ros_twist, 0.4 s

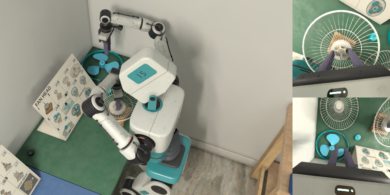R 487 -380 233, 0 0 -100, -6 100 0, 24. L 309 -104 116, 0 0 -100, 55 -84 0, 59. Base. Camera -165 918 1622, 17 -59 -79, -94 -34 5

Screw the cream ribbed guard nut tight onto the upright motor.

right_twist: {linear: {x: 0.000, y: 0.000, z: 0.000}, angular: {x: 0.00, y: 0.00, z: 0.00}}
right_gripper: {position: 0.024}
left_twist: {linear: {x: 0.000, y: 0.000, z: 0.000}, angular: {x: 0.00, y: 0.00, z: 0.04}}
left_gripper: {position: 0.019}
cmd_vel: {linear: {x: 0.000, y: 0.000}, angular: {z: 0.000}}
